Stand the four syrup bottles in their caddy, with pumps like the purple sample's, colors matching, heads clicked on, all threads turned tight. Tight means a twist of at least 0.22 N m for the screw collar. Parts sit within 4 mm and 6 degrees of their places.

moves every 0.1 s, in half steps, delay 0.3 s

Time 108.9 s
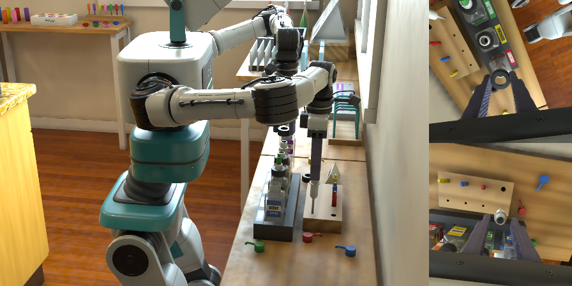C524 R560677590500600500479500402040e526603523 L546667641500600500412500547036e545601716

L500520500
L502512499500506500500
L500508500500548500500e500500500
R500502500501500502493 L500508500500594500500
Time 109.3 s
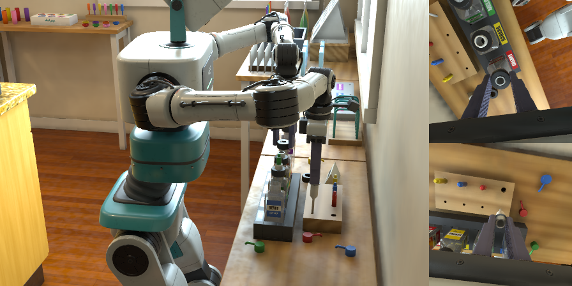C524 R560680590500600500479500402019e527604523 L546677641500600500412500547036e546606716

R500500500501500502504 L502508499500616500500
R500500500 L502508499500620500500
L502508499498620501500e501512502
L500508500498620501500e500506500
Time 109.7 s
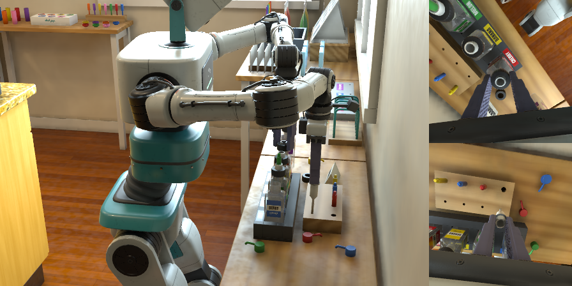C524 R560680590500600500479500402019e526605523 L546677641500600500434500575036e546606716

L500508500500620500500e501510502
L500508500500620500500e502512499
L502508499500620500500e502510499
L502508499500620500500e502510499
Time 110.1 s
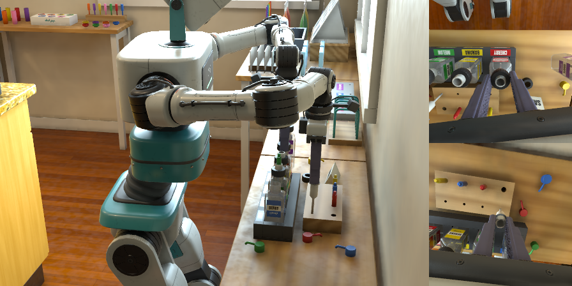C524 R560680590500600500479500402019e526604523 L546677641500600500517500599036e547608716

L500508500500622500500e501512502
L500508500500622500500e501512502
L500508500500620500500e500506500
L500508500500620500500e500506500
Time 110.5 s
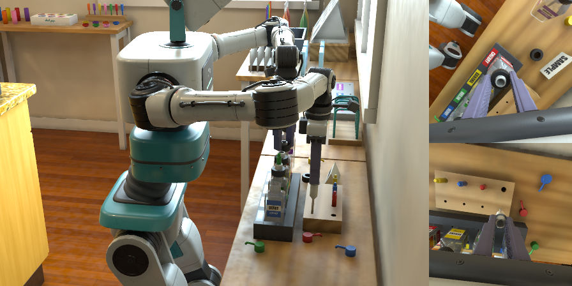C524 R560680590500600500479500402019e526605523 L546678640500600500582500558036e547610715

L500508500500620500500e500508500
L500508500500620500500e500508500
L500508500500620500500e500508500
L500508500500620500500
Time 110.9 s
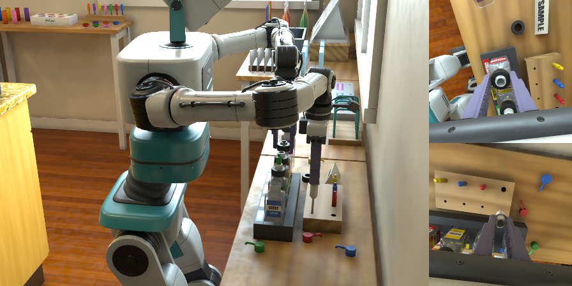C524 R560680590500600500479500402019e526605523 L546678641500600500592500461036e547611716

L500508500500620500500
L500508500500620500500
L500508500500620500500e500504500
L500508500500620500500
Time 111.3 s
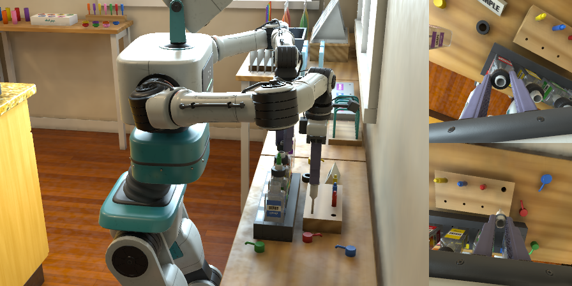C524 R560680590500600500479500402019e526605523 L546678640500600500538500408036e547612716

L500508500500622500500
L500508500500614500515
L500508500500570500500
L500508500500526500500
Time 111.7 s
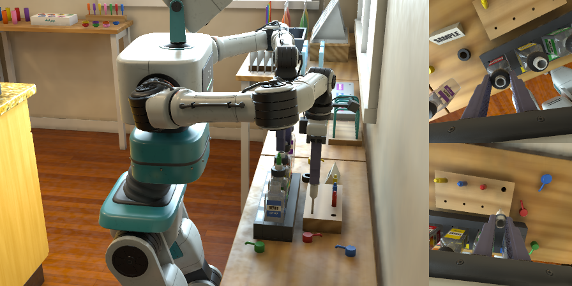C524 R560680590500600500479500402019e526605523 L546678640500600500442500418036e547613716

hold
hold
hold
hold
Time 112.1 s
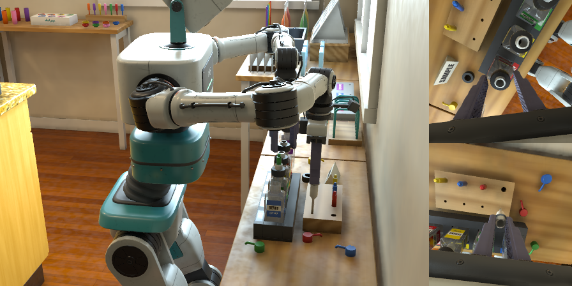C524 R560680590500600500479500402019e526605523 L546679640500600500408500460051e547615715

R500484500 L500500500500450500500e500492503
R500462500 L500500500500400500500
R497430500 L500500500500382500500
R493406498 L500500500500382500500e500496503
R475396494 L500498500500382500500
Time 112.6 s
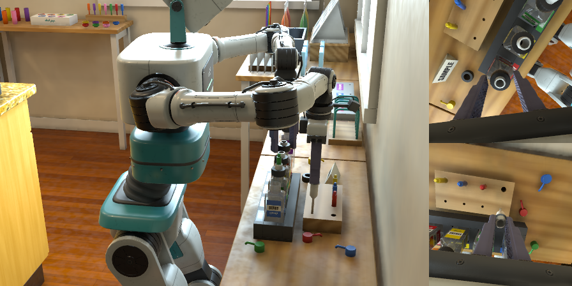C524 R560678590500600500479500402019e526604523 L546679640500600500415500447051e547615716

R457400490 L500500500500380500500
R436410486 L500502500500380500500e499490498
R424420482e461460475 L500500500500382500500
R418442482e461466472 L500498500500382500500
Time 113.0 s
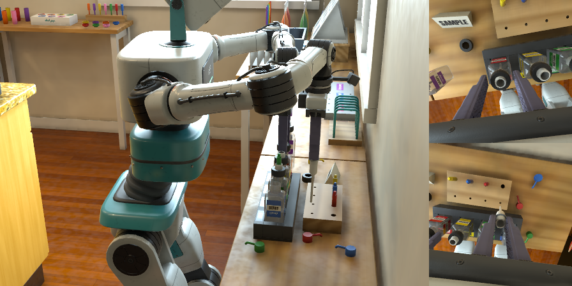C524 R559662589500600501479501402019e523595522 L546679641500600500477500403051e547614716

R422468484 L500500500500382500500
R445494487 L500502500500382500500
R470510493 L500500500500382500500
R486510498 L502500499500380500500
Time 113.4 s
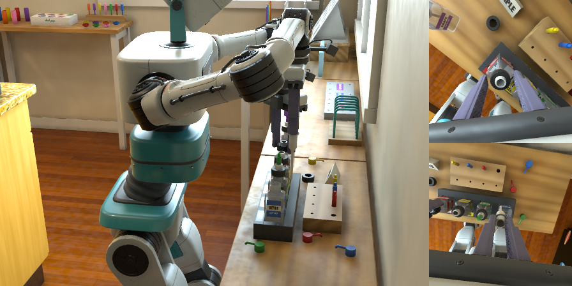C524 R542642586501600501479501402019e515587516 L546679640500600500570500429051e547612716

L503500500501380502500
L500500500501382502500e500492497
L500500500500382500500
L500500500500382500500
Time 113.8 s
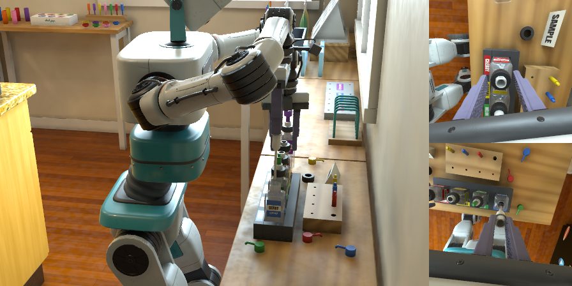C524 R534642584500600500479500402019e512587513 L546679640500600500599500510051e547612716

L498500501500382500500e499490498
L498500501500382500500
L500500500500380500500
L500500500500380500500
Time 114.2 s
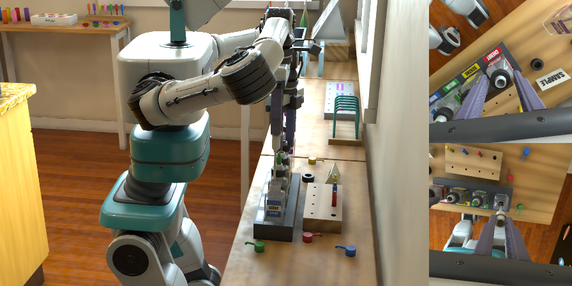C524 R534642584500600500479500402019e512587513 L546679640500600500554500584051e547611716

L500500500500382500500e499488498
L499500498498382501500
L500500500500390500479
L500500500500430500500
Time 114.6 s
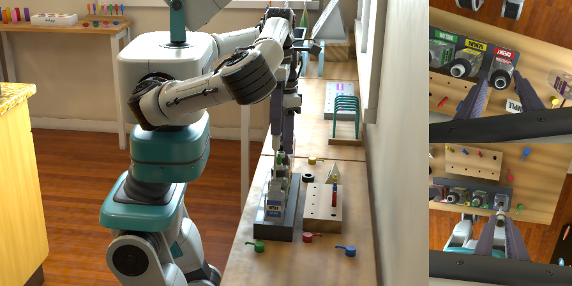C524 R534642584500600500479500402019e512587513 L546679641500600500468500595051e547609716

hold
hold
hold
hold
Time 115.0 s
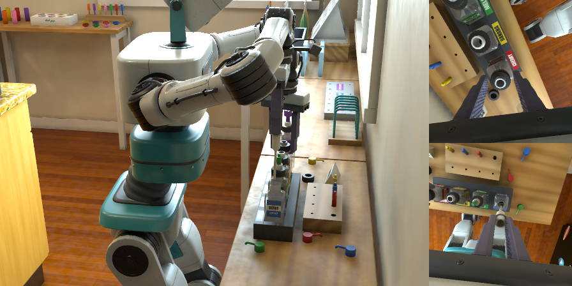C524 R534642584500600500479500402019e512587513 L546679641500600500412500548049e546607715

L500500500500500500492
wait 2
R500516500499500498500 L500500500500550500500
R500534500 L500500500500600500500e500500500
R499558498500500497500 L500500500500618500500
R500576497502500496500e502528486 L500500500500618500500
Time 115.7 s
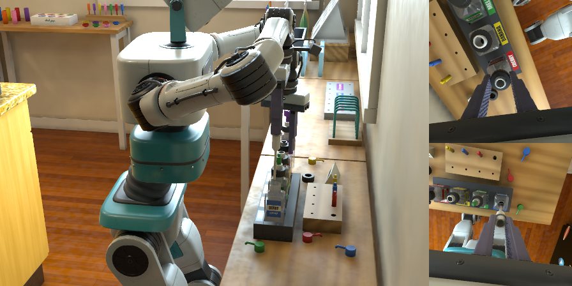C524 R534642584500600500479500402019e512587513 L546679641500600500412500547036e546607716

R500582497 L500500500500618500500
R500576500 L500500500500618500500
R500564500500500497500 L500502500501618502500
R500552500 L500502500501620502500e502504499
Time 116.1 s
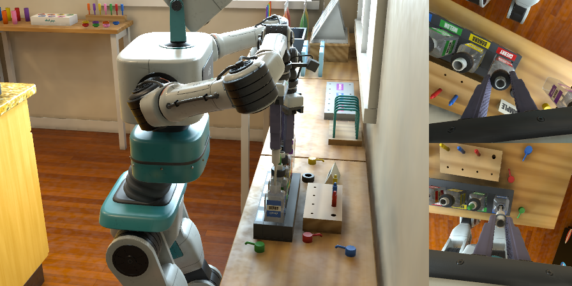C524 R534654583502600500479501402019e513592511 L546679641500600500473500596036e546608716

R500546500 L500500500500620500500
R498544501 L500500500500618500500
R500532500 L500500500500618500500
R500516500 L500500500500620500500e500502500
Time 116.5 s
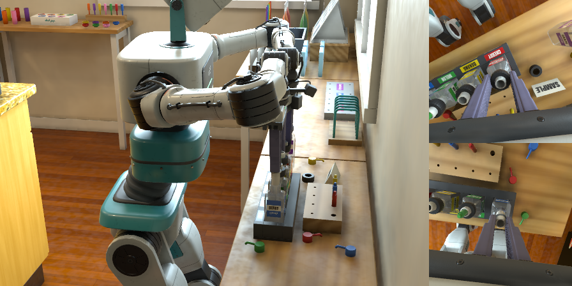C524 R534669583503600501479501402020e515599510 L546679641500600500559500581036e547610716

R500506500 L500500500500620500500
L500500500500618500500
L500500500500618500500
L500500500500620500500e500502500
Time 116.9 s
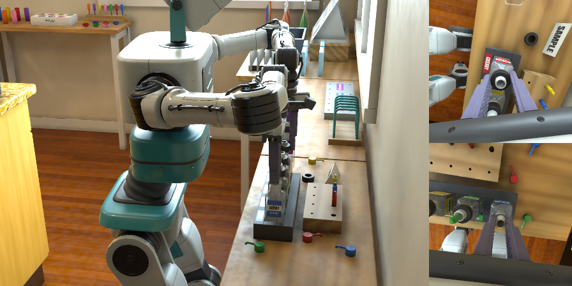C524 R534676583503600501479501402019e516602510 L546679641500600500600500505036e547612716

L500500500500620500500
L500500500500618500500
L500502500500618500500e500502500
L500502500500618500500
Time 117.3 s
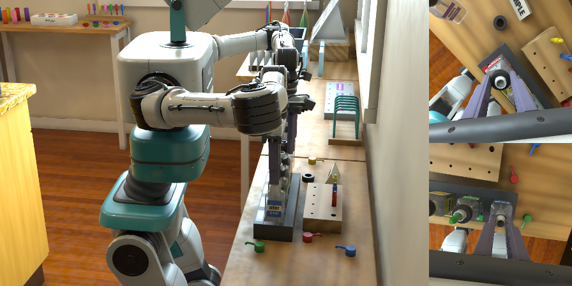C524 R534676583503600501479501402019e516602510 L546679641500600500566500425036e547613716

L500500500500620500500
L500500500500620500500
L500500500500618500500e500504500
L500500500500610500514
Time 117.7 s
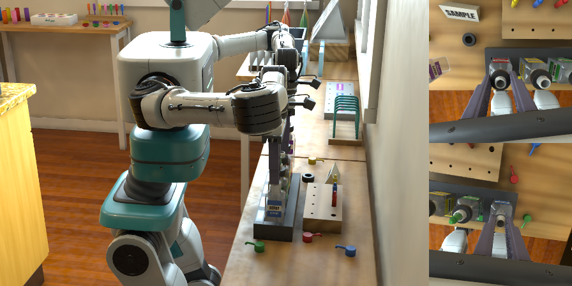C524 R534676583503600501479501402019e516602510 L546679640500600500483500401036e547614716

L500500500500570500500
hold
hold
L500500500500500500500
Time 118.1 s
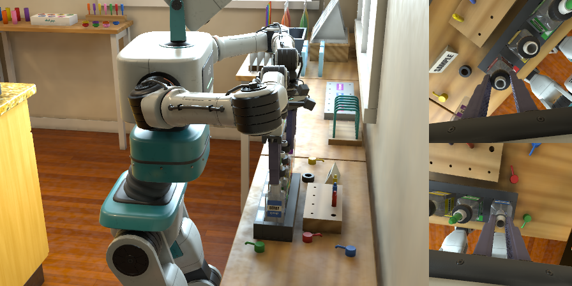C524 R534676583503600501479501402019e516602510 L546680640500600500413500450036e547615716

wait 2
R500500500500500500515 L500500500500450500500e500496500
R500498500 L500500500500400500500
L500500500500382500500e500494500
L500500500500382500500
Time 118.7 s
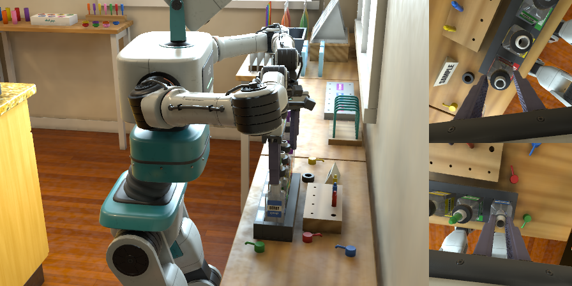C524 R534676583503600501479501402019e516602510 L546680641500600500408500460050e547615716

L500500500500382500500
R500498500 L500502500500382500500e500494500
R497484500 L500500500500380500500
R490470497500502500512 L500500500500380500500
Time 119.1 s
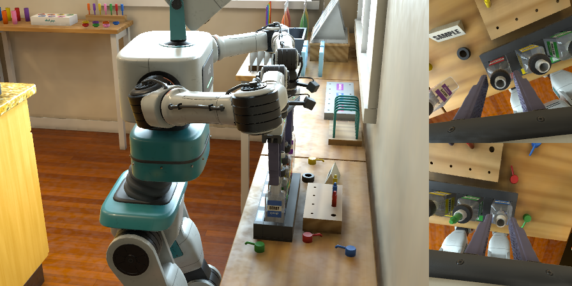C524 R534676583503600501479501402034e516602510 L546679640500600500466500406050e547614716

R469466489501508502500 L500500500500382500500e499490498
R446476475500514503500e464486472 L500500500500382500500
R440514457500520503500e454502459 L499498498500382500500
R449558443500524503500e447532447 L500498500500382500500
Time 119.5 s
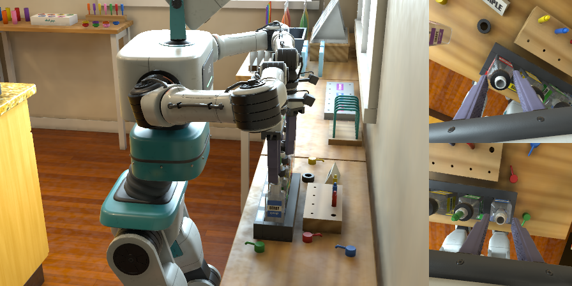C524 R533672583503600501478501402046e515600509 L546680640500600500553500415050e547614716

R473592435500522503500e446556448 L500502500501380502500
R497606437500518503500e450560457 L500500500501380502500
R509610448500514503500 L500500500500382500500
R509606463498510501500 L500500500500382500500
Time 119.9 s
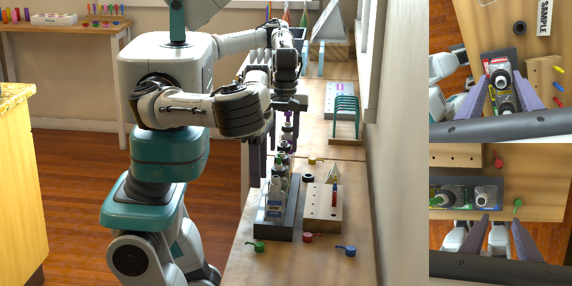C524 R522676575502600501465501406046e505602501 L546680640500600500599500487050e547611716

R507582480 L500500500500382500500
R504554492 L500500500500382500500
R502526499 L500500500500382500500
R500508500 L500500500500380500500e500494500
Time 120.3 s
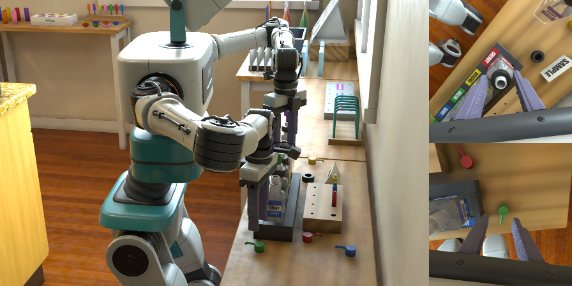C524 R522699563500600500455500411046e497615494 L546680640500600500571500570050e547610716

L500500500500380500500
L500500500500382500500e498490501
L500500500500382500500
L500500500500390500480
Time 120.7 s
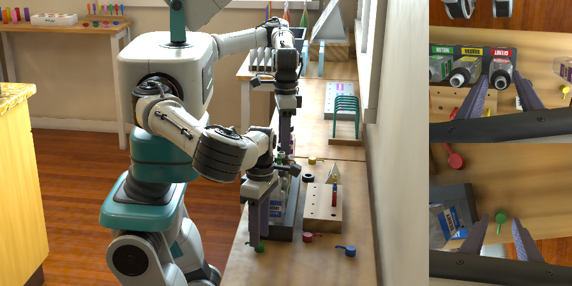C524 R522707562500600500454500411046e498618494 L546680640500600500501500600050e547610716

L500500500500432500500
L500500500500476500500
hold
hold
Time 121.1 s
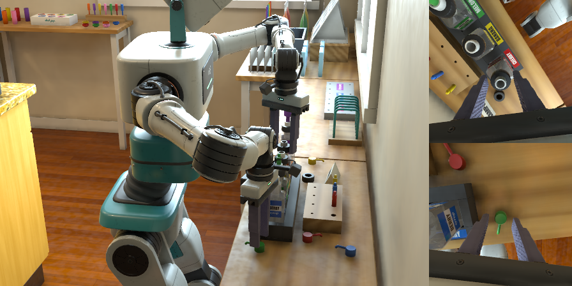C524 R523707562500600500454500411046e498619494 L546680640500600500423500564050e547608715

L500500500500500500491
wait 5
R502500499
hold
hold
hold
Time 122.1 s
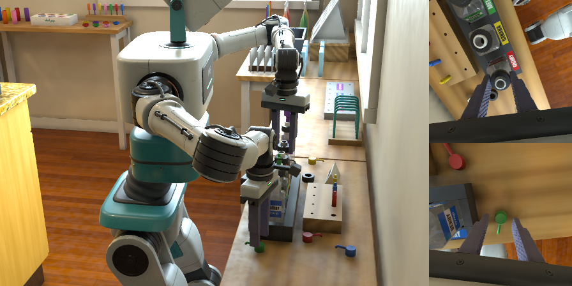C524 R523707562500600500454500411046e498618494 L546680640500600500412500547037e547608715

R500514500 L500500500500550500500
R500528500 L500500500500600500500e500500503
R500530500 L500500500500618500500
R500522500500502500469 L500500500500618500500
R500512500 L500500500500618500500
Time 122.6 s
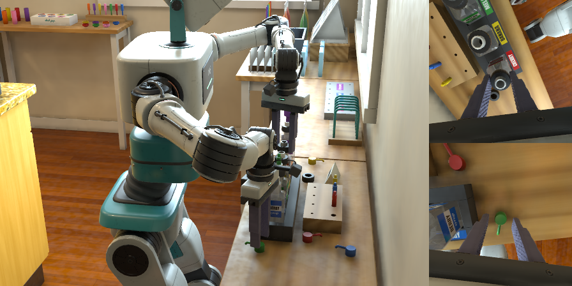C524 R523708562500600500454500411046e498619494 L546680640500600500419500559037e547609715

L500500500500618500500e500502500
L500500500500618500500
L500500500500620500500
L500500500500620500500
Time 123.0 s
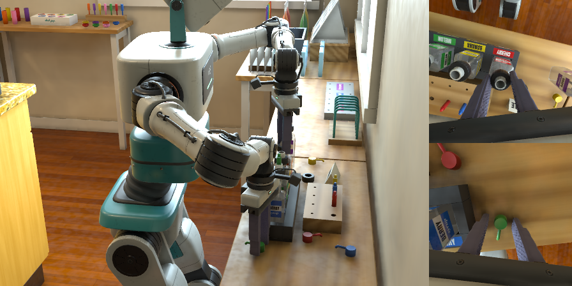C524 R523713562500600500454500411038e499621495 L546680640500600500495500600037e547610716

L500500500500618500500e500500497
L500500500500618500500
L500500500500620500500
L500502500500620500500
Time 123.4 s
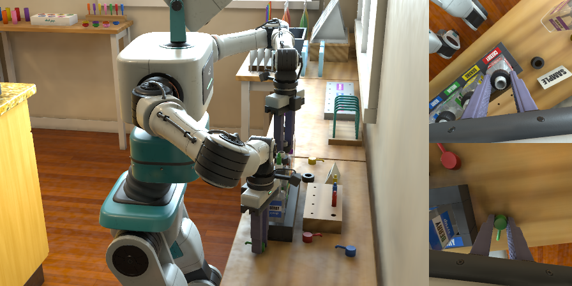C524 R523713562500600500454500411025e499622495 L546680641500600500575500566037e547612716

L500502500500618500500e500502497
L500500500500618500500
L500500500500618500500
L500500500500620500500
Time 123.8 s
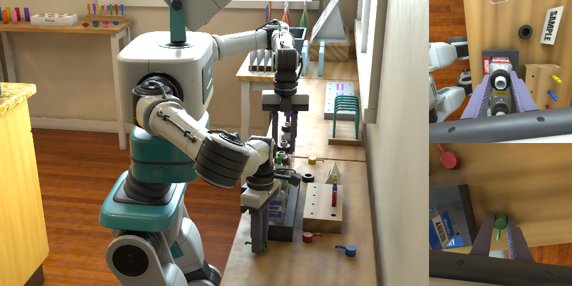C524 R523713562500600500454500411025e499621495 L546680641500600500600500493037e547613716

L500500500500620500500e500500500
L500500500500618500500
L500500500500618500500
L500500500500620500500
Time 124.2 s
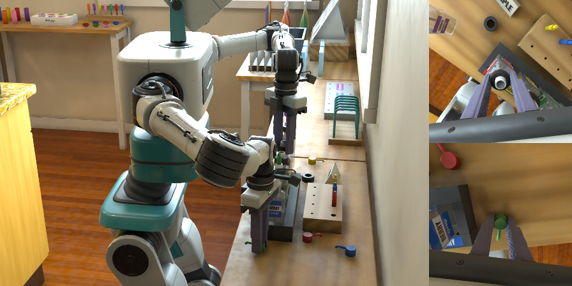C524 R523713562500600500454500411025e499621495 L546680641500600500548500412037e547614716

L500500500500616500500e500500500
L500500500500596500500
L500500500500576500500
L500500500500560500500
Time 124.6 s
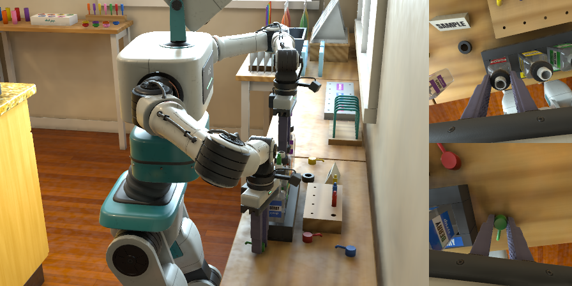C524 R523713562500600500454500411025e499621495 L546680640500600500472500404037e547615716

L500500500500544500500
L500500500500526500500
hold
hold
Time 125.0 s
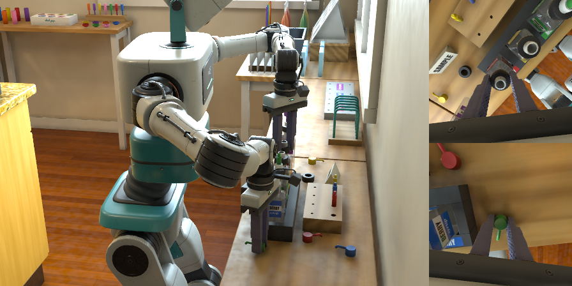C524 R523713562500600500454500411025e499621495 L546680640500600500418500443037e547615716

L500500500500508500500
L500500500500516500500
L500500500500520500500
L500500500500520500500
